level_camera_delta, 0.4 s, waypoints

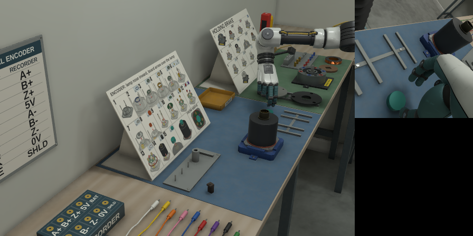R 355 732 1559, 0 100 -1, 1 -1 -100, 46, tips 15 16 124, 23 77 125, 6 77 125, -10 40 66, -22 39 60. Base. Camera 797, 0 46 89, 100 0 0

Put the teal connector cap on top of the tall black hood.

R501550505501498500499t500499500m500500500r500500500l500500500 B500500500
